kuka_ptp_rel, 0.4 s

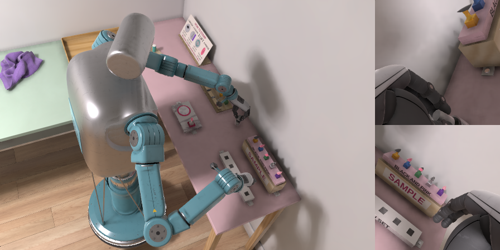R joints -20 52 33 128 60 -74 15, 364 -412 995, -1 11 -99, 100 1 -1, 80, tips 15 -1 124, 24 92 126, 6 96 125. L joints 59 -1 -58 46 43 -44 1, 615 -28 869, 5 -4 -100, -79 61 -7, 7, tips 15 -35 125, 24 -57 126, 7 -58 126. Torso joints 365. Base. Camera -157 -846 2213, 30 51 -80, 91 -40 9

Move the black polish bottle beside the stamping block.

R: PTP_REL {A1 5.20, A2 -7.42, A3 -12.74, A4 -2.81, A5 7.04, A6 6.49, A7 2.88}
R: GRIP(44.0)
R: SET_thumb({thumb_x 0.1, thumb_y 14.3, thumb_z -0.2})
R: SET_index({index_x -0.1, index_y -14.7, index_z 0.2})
R: SET_middle({middle_x -0.1, middle_y -15.9, middle_z 0.0})
L: PTP_REL {A1 0.25, A2 5.03, A3 1.01, A4 8.13, A5 17.81, A6 -7.45, A7 -25.46}
L: GRIP(0.0)
L: SET_thumb({thumb_x 1.1, thumb_y -1.4, thumb_z -0.1})
L: SET_index({index_x -1.0, index_y 1.8, index_z -0.6})
L: SET_middle({middle_x -0.2, middle_y 1.4, middle_z -0.2})
